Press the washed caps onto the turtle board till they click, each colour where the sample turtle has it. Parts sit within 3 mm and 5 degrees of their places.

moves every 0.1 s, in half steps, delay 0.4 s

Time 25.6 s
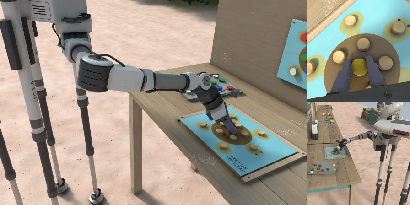C529 R574638444563577491487500401029e458572413

R502514500
R500500500
R500496500
hold
hold
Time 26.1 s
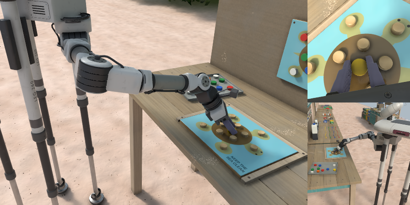C529 R574638444564576491487500401029e458572413

hold
hold
R498496502502500500510
R498496502502500500508
hold
hold
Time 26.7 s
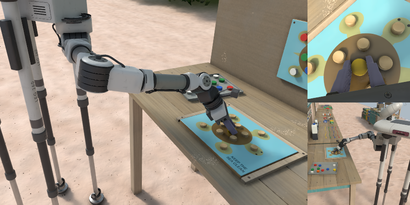C529 R574638444563577491487500401028e458572413

hold
hold
hold
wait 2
R500480502
R497458507
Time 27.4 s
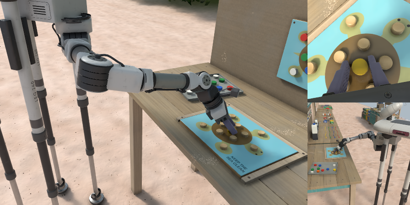C529 R574638444563577492487500401036e458571413

R485444536498496500500e499456504
R473446570500492502506
R464460597500488502500
R459476608500486502500
R456490614500484502500
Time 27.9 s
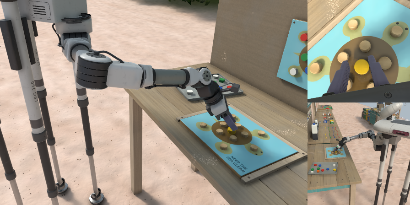C529 R573631447563577492487500401036e457567413

R456494614502482502500
R456498616501482504500
R456504614499482504500e537492519
R456506616500480502500e544492527
R456508614500482502500
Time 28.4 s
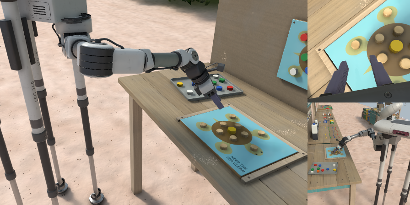C529 R563625474562578500500500400042e461562415

R456512614502484502500
R457516612501484504500
R458522606500486502500
R462526597500488502500
R470528574
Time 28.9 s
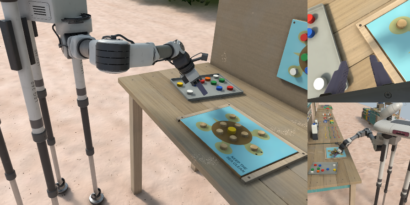C529 R553626501560580509515500401042e470561420

R483526546
R492516521500498500500
R497506506
hold
R500500500
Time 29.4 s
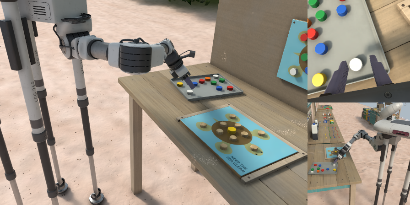C529 R544632525557581514524500403042e485566431

R502502500
R508508501
R516518503e507504505
R515528505
R511532504
R506530501
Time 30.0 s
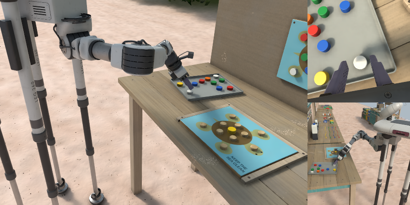C529 R543634526557581515525500403042e487568433

R502522500
R498512500
hold
R500500500
hold
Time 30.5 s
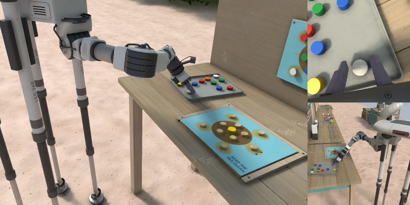C529 R546641527557581515525500403042e489572435

R500500500500500500460
R500500500500500500460
R500500500500500500460
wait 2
R500500500500500500470
R500498500
R500482500
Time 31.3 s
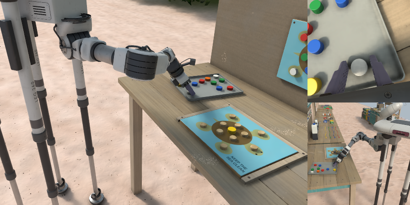C529 R546641527557581515525500403036e489572435

R501462496500502500500
R500440478500504500500
R503432454500508500500e465450471
R504442425500512500500e445452455
R505460405500514500500e433468447
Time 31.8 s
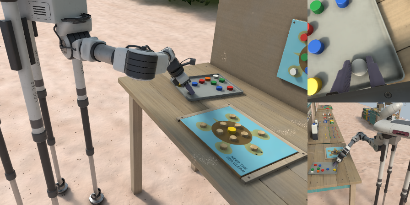C529 R546639527557581515525500403029e488570434

R506476393500516500500e425480445
R506484389500518500500e424486449
R506494389500518500500e427494456
R506500389500518500500e426492460
R507506387500520500500e429498464
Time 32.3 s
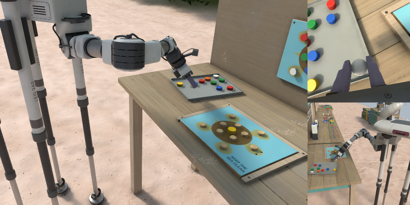C529 R547625510558581510516500401029e474560423

R507506387500520500500
R506510389498518500500
R506516391498516500500
R505522399500512500500
R505526409500510500500
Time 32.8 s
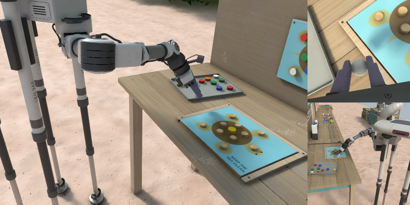C529 R548625484559581501501501400029e458559415

R504526436500506500500e471510491
R501524460e488506498
R499516482
hold
hold
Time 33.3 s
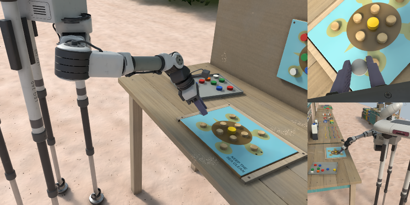C529 R549629458559581493488500401029e444562409

hold
R502508500
R502516500
R502520500
R502516500
R500514502
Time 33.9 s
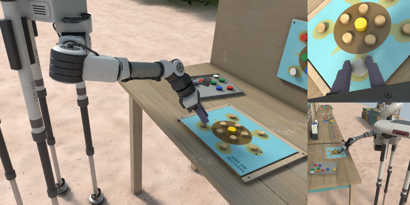C529 R549632452559581493487500401029e442563408

R500516502
R502522500
R504526501
R504524501
R502530498
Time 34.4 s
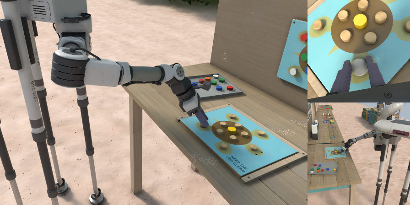C529 R549637452559581493487500401029e443567408

R502530498
R504528499501502504500
hold
hold
R502512500
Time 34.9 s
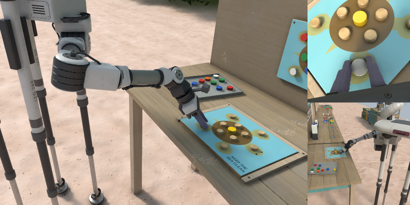C529 R549639452560580492487500401030e443569408

R500498500
R500496502
hold
hold
R500496500
hold
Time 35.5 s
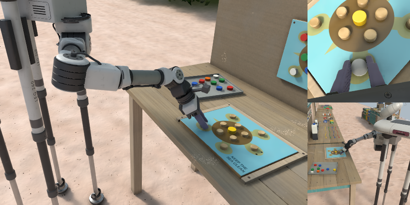C529 R549639452559580492487500401029e443569408

hold
R500496500500500500510
R500496500500500500507
hold
hold
R498500500
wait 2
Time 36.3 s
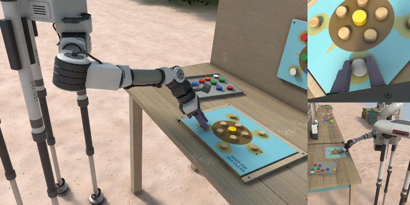C529 R550639452558581492486500401029e443568408

hold
R500482502
R501462506e501468504
R511448530500496500500
R523446561500492498506
R532458587500490498500
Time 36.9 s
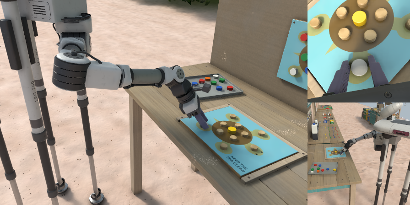C529 R549638452558581492486500401036e443568408

R536474600498488498500
R539484607499486496500e581494533
R539490607501484496500
R539494609501484496500
R539498609501484496500
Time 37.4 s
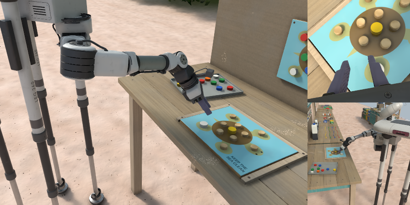C529 R553627463559580495491500400036e450562411

R539502609501482496500
R539504607501482496500e573508554
R537506607501482496500
R537508607501484496500
R537512609500486498500
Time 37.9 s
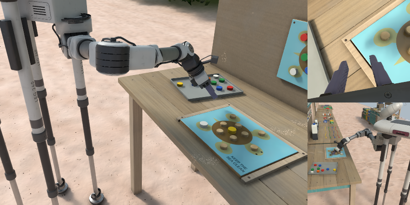C529 R565625494562578504506500400042e475563424

R537514607500486498500
R534520600501488496500
R531522587501490496500e547520566
R522524565e535516553
R515522541e520514532
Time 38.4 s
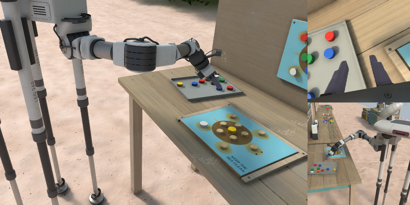C529 R575627522563577513520500402042e493567441

R507516518
hold
hold
R500498500
hold
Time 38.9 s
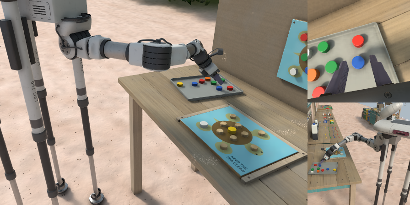C529 R582632539563576517526500403042e501572453

hold
R508508501
R515518505
R515528505
R511534504
R506532501
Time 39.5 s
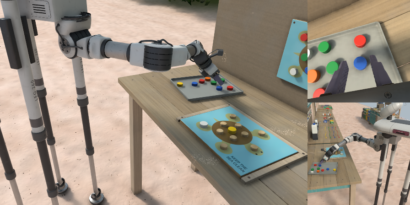C529 R582633539563576517526500403042e502572453

R502522500
R500510500
hold
hold
R500500500500500500460
